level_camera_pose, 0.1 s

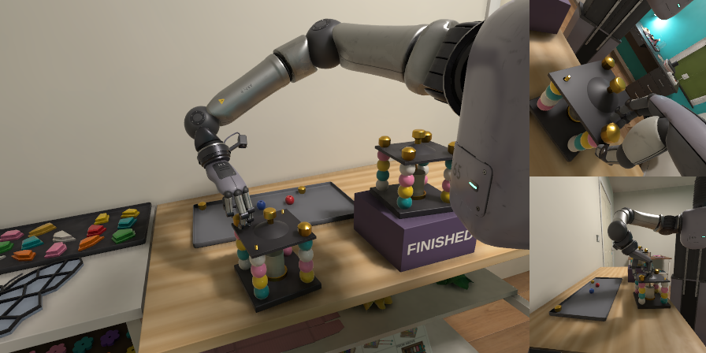R -76 287 534, 0 100 1, 50 1 -86, 35, tips 12 16 105, 20 63 105, 5 63 106, -8 34 55. Base. Camera 1239, -3 36 93, 100 9 0
R481572383500600501550501414035t500500500i500500500m500500500r500500500 B500500500

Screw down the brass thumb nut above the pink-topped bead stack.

R481572383500600500591500458034t500499500
